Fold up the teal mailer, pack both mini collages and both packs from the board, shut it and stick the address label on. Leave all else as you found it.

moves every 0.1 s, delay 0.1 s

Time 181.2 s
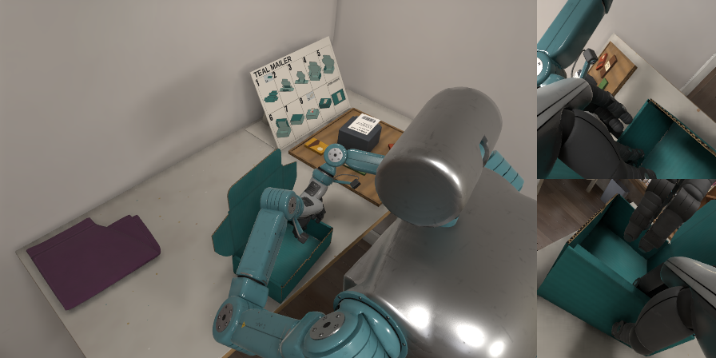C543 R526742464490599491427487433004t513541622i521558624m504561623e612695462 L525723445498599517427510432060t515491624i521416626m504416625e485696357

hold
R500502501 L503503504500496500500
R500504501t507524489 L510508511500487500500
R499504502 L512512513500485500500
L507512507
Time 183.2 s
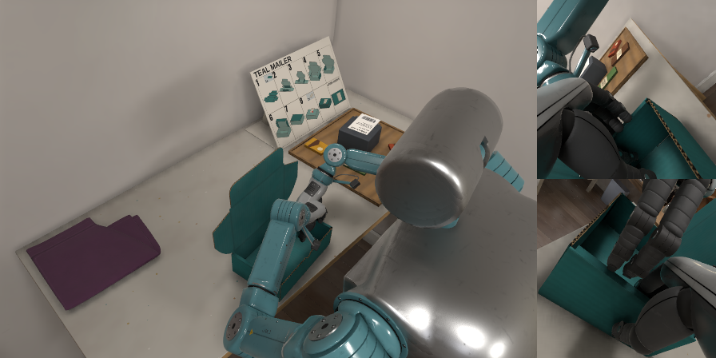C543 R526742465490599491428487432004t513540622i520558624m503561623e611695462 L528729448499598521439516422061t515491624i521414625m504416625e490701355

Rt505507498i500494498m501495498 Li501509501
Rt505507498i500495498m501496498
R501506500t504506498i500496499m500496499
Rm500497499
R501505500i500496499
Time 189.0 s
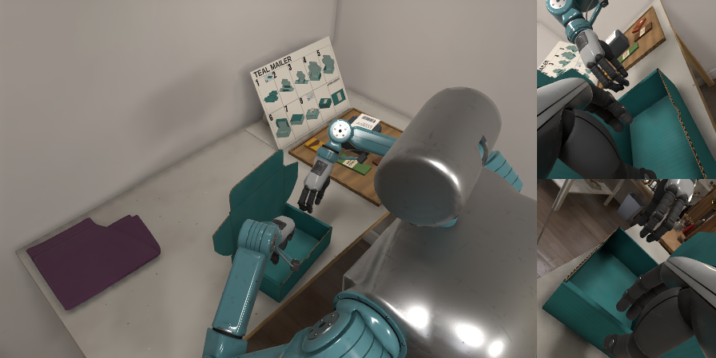C543 R531724467493599492436489424030t515524624i521569625m504570625e613687468 L503715416500599515464513408060t515491624i521416625m504416625e473700323

L460496459497489498500
R500501500 L460496459497489498500
L461496459497489498500e494484453
L464496462497490498500e497482457
L477498476498494499500
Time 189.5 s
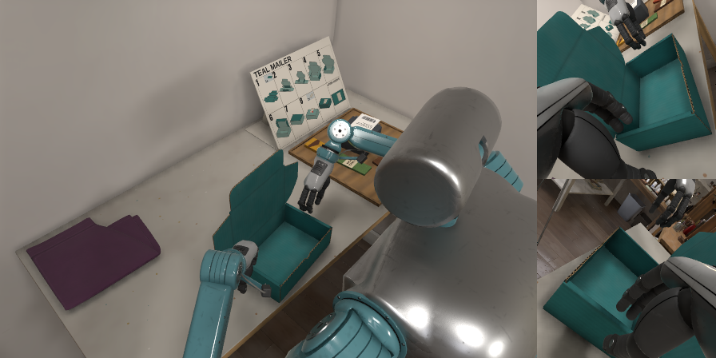C543 R531725466494599492436489424030t515524624i521569625m504570625e613687468 L482712395501600510483510402060t515491624i521416625m504416625e469693299

hold
hold
hold
hold
hold
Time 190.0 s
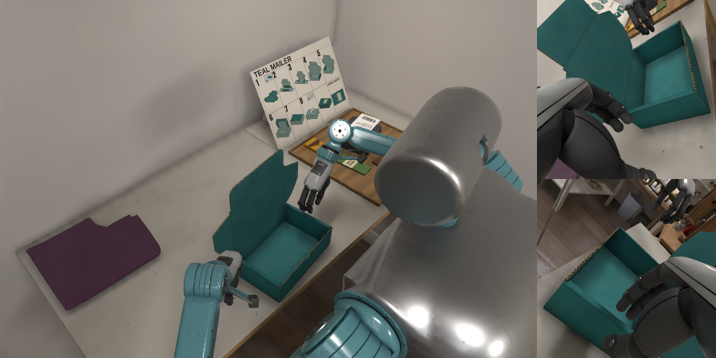C543 R531725466494599492436490424030t515524624i521569625m504570625e613687467 L478712391501600508486509401060t515491624i521416625m504416625e468691296

L500500500
R500500500
R500500499
hold
R501500500
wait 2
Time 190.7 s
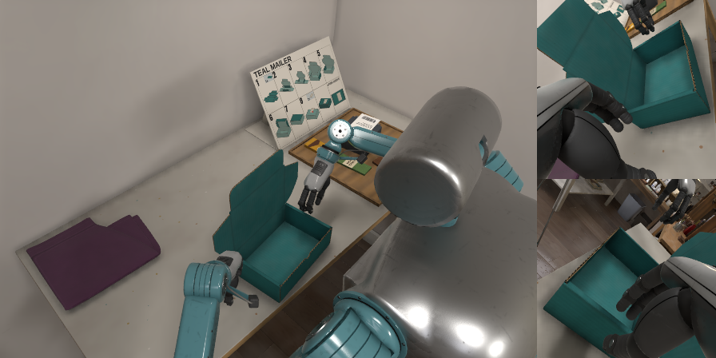C543 R531724466494599492436490424030t515524624i521569625m504570625e613687467 L478712391501600508486509401060t515491624i521416625m504416625e468691296

R500502499
R500504499
R500508499
R500511500
R500513500
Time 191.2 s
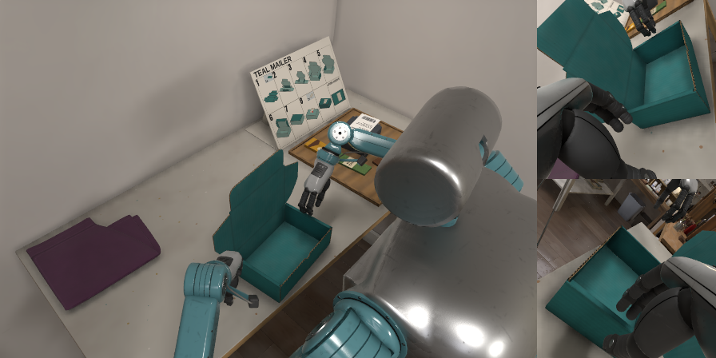C543 R531727466494599492436489424030t515524624i521569625m504570625e613688467 L478712391501600508486509401060t515491624i521416625m504416625e468691296

R501514501
R501513501
R502516502501500499500m500500502
R502517502
R502518503i500501501m500501504
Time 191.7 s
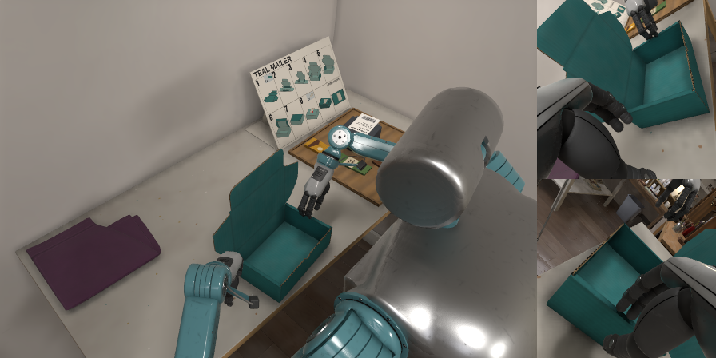C543 R531729466491599491437487424029t515524625i521568625m504568622e613689466 L478712390501600509486509401060t515491624i521416625m504416625e468691296

hold
Rm499502505
Ri500502501m499503506
Ri500503501m499504506
hold
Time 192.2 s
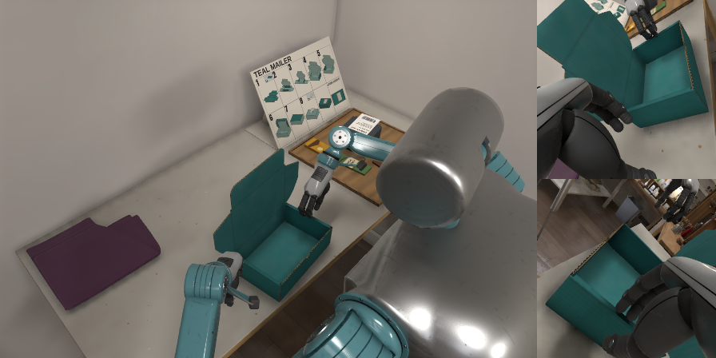C543 R531729466490599491437487423029t515524625i521569626m505566623e613690466 L479712390501600509486509401060t515491624i521416625m504416625e468691296

Rm499506507
Rm499509508
Ri500499499m498512508
R502517501m498517509
Rm498523511
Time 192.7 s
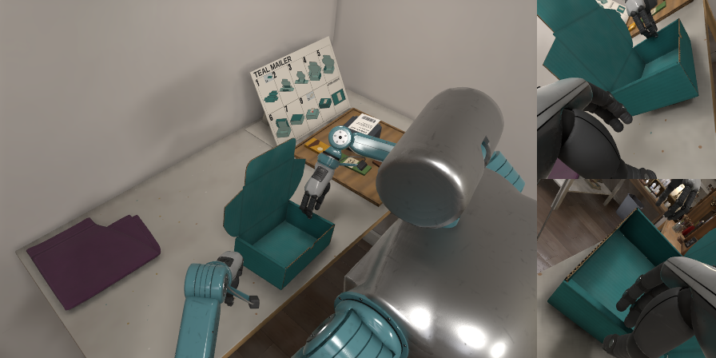C543 R531730467491599492437488424024t515524625i521570625m505556620e613689466 L479712390501600509486509401060t515491624i521416625m504416625e468691296

Rm498527511
Rm498529511
Rm498532511
Rm498533510
Rm498532509
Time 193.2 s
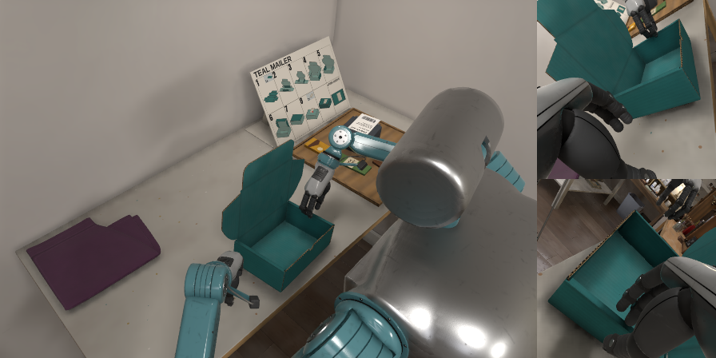C543 R531729466491599492437488424029t515524625i521569625m504566623e613689466 L479712390501600509486509401060t515491624i521416625m504416625e468691296

R501518501m498526507
R501516501
R500513500m498519506
R500509499i500498500m498517506
R499506498m498516506
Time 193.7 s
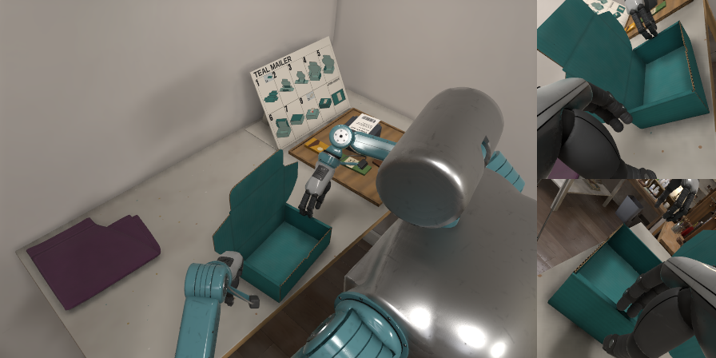C543 R532729467491599491437487424034t515524625i521571625m504574626e614689466 L479712390501600509486509401060t515491624i521416625m504416625e468691296

R499504498i500497500m498514505
R500499499m501488498
R500497500m502484497
R500494500m501485496
R500490500m500492497
